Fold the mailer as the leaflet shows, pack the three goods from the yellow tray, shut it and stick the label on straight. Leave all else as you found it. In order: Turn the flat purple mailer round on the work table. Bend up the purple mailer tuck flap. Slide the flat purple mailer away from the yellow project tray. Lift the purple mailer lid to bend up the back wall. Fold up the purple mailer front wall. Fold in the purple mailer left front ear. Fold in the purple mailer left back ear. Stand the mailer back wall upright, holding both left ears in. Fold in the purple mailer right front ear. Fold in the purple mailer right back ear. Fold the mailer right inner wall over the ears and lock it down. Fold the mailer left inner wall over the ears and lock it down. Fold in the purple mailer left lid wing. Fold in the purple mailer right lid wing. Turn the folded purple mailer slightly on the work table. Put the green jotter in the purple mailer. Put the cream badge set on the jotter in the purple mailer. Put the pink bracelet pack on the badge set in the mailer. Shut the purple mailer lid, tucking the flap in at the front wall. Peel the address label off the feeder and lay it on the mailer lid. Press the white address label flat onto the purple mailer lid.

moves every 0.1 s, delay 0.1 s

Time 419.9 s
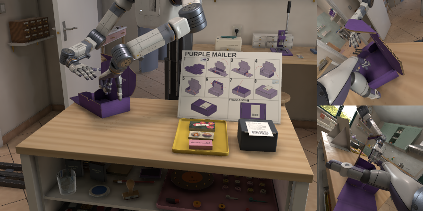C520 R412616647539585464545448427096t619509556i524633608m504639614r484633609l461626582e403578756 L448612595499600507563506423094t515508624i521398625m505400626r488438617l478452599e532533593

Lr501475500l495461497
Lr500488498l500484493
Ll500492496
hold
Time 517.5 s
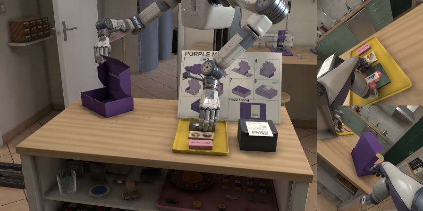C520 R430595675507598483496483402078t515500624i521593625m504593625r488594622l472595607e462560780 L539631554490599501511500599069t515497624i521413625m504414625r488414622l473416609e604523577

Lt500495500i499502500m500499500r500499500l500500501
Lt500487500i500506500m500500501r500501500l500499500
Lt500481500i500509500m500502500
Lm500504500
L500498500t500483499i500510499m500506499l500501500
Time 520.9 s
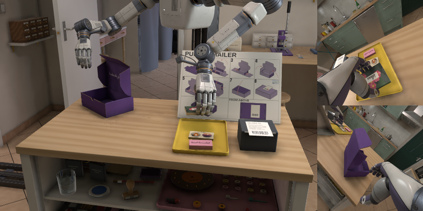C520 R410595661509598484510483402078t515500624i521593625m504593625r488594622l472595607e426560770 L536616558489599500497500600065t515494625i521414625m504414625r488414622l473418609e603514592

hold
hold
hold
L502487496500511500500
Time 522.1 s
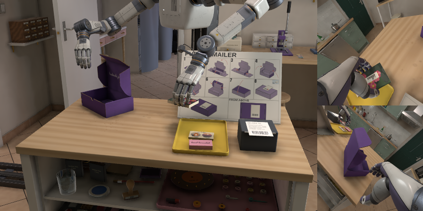C520 R409595662509598484510483402078t515500624i521593625m504593625r488594622l472595607e426560770 L516606560493599508569499572065t515494625i521414625m504414625r488414622l473418609e604512593

L466498508499529500500
L467499507500528500500
L467499508500527500500
L466499509500528500500
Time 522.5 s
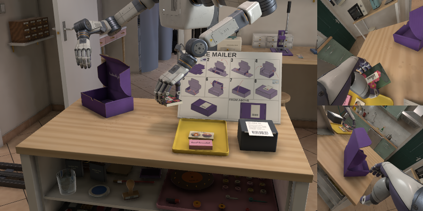C520 R409595662509598484510483402078t515500624i521593625m504593625r488594622l472595607e426560770 L504606562496599510590500543065t515494625i521414625m504414625r488414622l473418609e598517590

L464499509500530500500
L464500510500530500500
L463500510500530501500e460518491
L463500510500531501500
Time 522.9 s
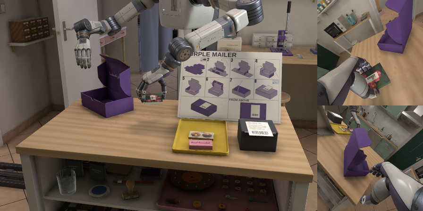C520 R409595662509598484510483402078t515500624i521593625m504593625r488594622l472595607e426560770 L487606566501599511600500496065t515494625i521414625m504414625r488414622l473418609e581527584

L463500509499531501500
L464501509499530500500
L464501509500529500500
L463500510500529500500
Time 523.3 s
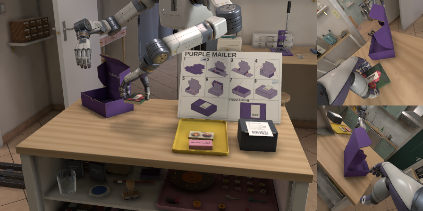C520 R409595662509598484510483402078t515500624i521593625m504593625r488594622l472595607e426560770 L471606569505599510588501453065t515494625i521414625m504414625r488414622l473418609e560535583

L463501510499530500500
L463501512499528500500
L464502516499526500500
L465503523500520500500
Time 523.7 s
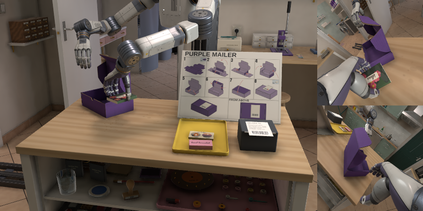C520 R409595662509598484510483402078t515500624i521593625m504593625r488594622l472595607e426560770 L456606574508599507562500421065t515494625i521414625m504414625r488414622l473418609e532539588

L466504532500514499500e454499521
L466505541499509500500e466501518
L467507547499504500500t501483499i499509500m501505500e477503515
L477507549
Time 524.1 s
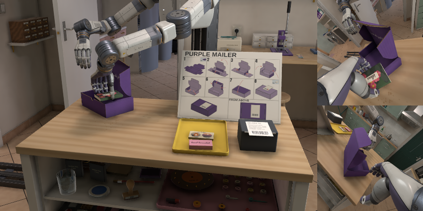C520 R409595662509598484510483402078t515500624i521593625m504593625r488594622l472595607e426560770 L442608588509599505550500413065t515494625i521414625m504414625r488414622l473418609e518539595

L491507547
L505506537
L513507525
L512510513
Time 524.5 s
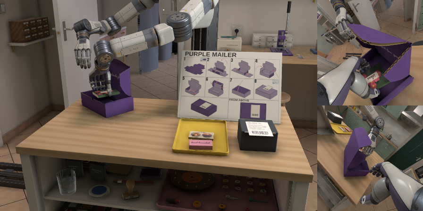C520 R409595662509598484510483402078t515500624i521593625m504593625r488594622l472595607e426560770 L440611606509599505550499413065t516494624i521414625m504414625r487414622l473418609e521542594

L506515506
L501521501
L499526500
L500530500
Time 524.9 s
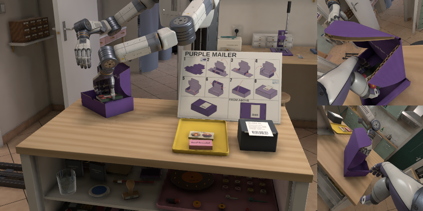C520 R409595662509598484510483402078t515500624i521593625m504593625r488594622l472595607e426560770 L441620608509599505550500413065t516494624i521414625m504414625r487414622l473418609e521547597

L501529500
L501523500
L500514500
L499507500
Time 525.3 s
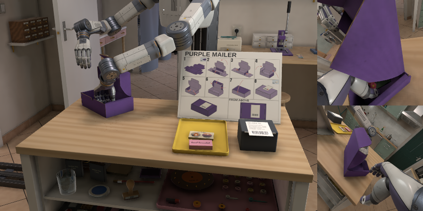C520 R409595662509598484510483402078t515500624i521593625m504593625r488594622l472595607e426560770 L441630608509599505550500413065t516494624i521414625m504414625r487414622l473418609e518552601

L500503499
L500501500
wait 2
L500500500t499485499
Lt499493500i500504500m500503500r500501500
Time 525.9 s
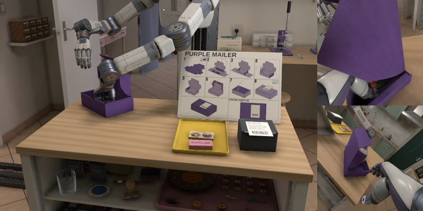C520 R409595662509598484510483402078t515500624i521593625m504593625r488594622l472595607e426560770 L441631608509599505550500413065t516494624i521414625m504414625r487414622l473418609e518552602

Lt500501500i500499500m500499500r500499500
Lt500502500i500497500m500497500r500497500l500497500
L500500500t500504500i500495500m500495500r500495500l501498500
Lt500504500i500494500m500494500r500494500l500492499
Lt500503500i500496500m500496500l500493499
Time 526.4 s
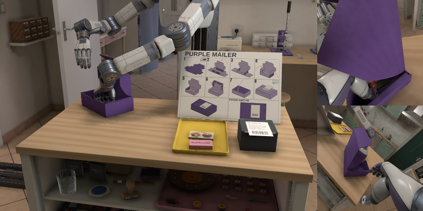C520 R409595662509598484510483402078t515500624i521593625m504593625r488594622l472595607e426560770 L441631608509599505550500413073t515498624i521410625m504410625r487410622l473415609e518552602

Lt500501500
Ll500498500
L500485498l500497499e503490491
L499462494e508479482
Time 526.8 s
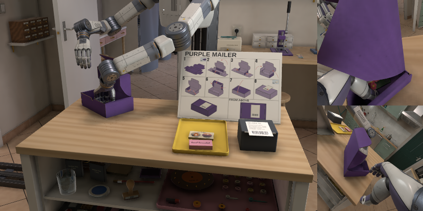C520 R409595662509598484510483402078t515500624i521593625m504593625r488594622l472595607e426560770 L441629608509599505550500413078t515500624i521407625m504407625r487407622l473407608e518551600

L499450484e509475481
L501455475l499499500e505478486
L505467462e500481490
L509479452
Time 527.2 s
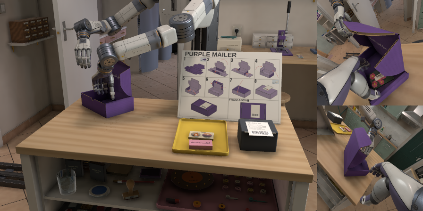C520 R410595662509598484510483402078t515500624i521593625m504593625r488594622l472595607e426560770 L442610597509600505550500413077t515499624i521407625m504407625r487407622l472406607e521541594

L517488447500498500500
L524493449500495500500
L531496456500490500500
L534497462500484500500
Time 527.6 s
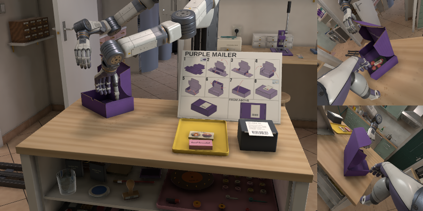C520 R409595662509598484510483402078t515500624i521593625m504593625r488594622l472595607e426560770 L452607577508599506556500417077t515499624i521407625m504407625r487407622l472405607e526538590

L536499470500477500500e553496479
L537500476500472500500
L539501480500470500500
L538500481500470500500
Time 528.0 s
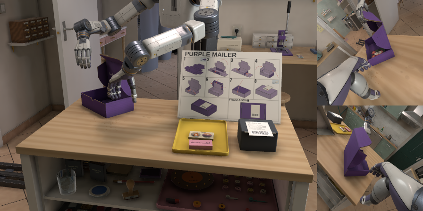C520 R409595662509598484510483402078t515500624i521593625m504593625r488594622l472595607e426560770 L466606567506599508580500440077t515499624i521407625m504407625r487407622l472405607e544537585

L537501481500470500500
L537501481500469500500
L537501481501469500500
L538501481500469500500
